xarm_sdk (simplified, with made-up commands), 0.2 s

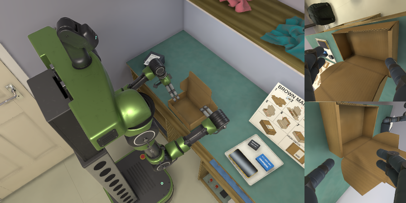R 515 -157 917, 22 77 -60, -11 64 76, 79, tips 0 -49 145, 12 48 147, -12 48 147. L 462 77 914, 8 -65 -76, 37 73 -58, 116, tips 0 67 146, 12 -66 147, -12 -65 147. Base. Camera -49 -636 2121, 25 52 -82, 82 -57 -11
right.set_servo_cartesian([515.1, -157.2, 917.2, 128.3, 13.2, 173.9])
right.set_gripper_position(535)
right.move_thumb(0.0, -48.8, 145.2)
right.move_index(11.5, 47.6, 146.5)
right.move_middle(-11.5, 47.9, 146.6)
left.set_servo_cartesian([461.8, 77.0, 914.0, -142.4, 17.3, 166.1])
left.set_gripper_position(780)
left.move_thumb(0.0, 67.2, 145.7)
left.move_index(11.5, -65.7, 147.1)
left.move_middle(-11.5, -65.4, 147.0)
base.move(0.0, 0.0, 0.0)

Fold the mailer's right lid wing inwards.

right.set_servo_cartesian([543.7, -170.5, 928.3, 119.2, 22.4, 173.0])
right.set_gripper_position(538)
right.move_thumb(0.0, -49.0, 145.2)
right.move_index(11.5, 47.8, 146.2)
right.move_middle(-11.5, 48.2, 146.1)
left.set_servo_cartesian([459.7, 46.2, 898.3, -154.9, 21.1, 155.7])
left.set_gripper_position(782)
left.move_index(11.5, -66.0, 147.0)
left.move_middle(-11.5, -65.8, 146.9)
base.move(0.2, 0.0, 0.0)
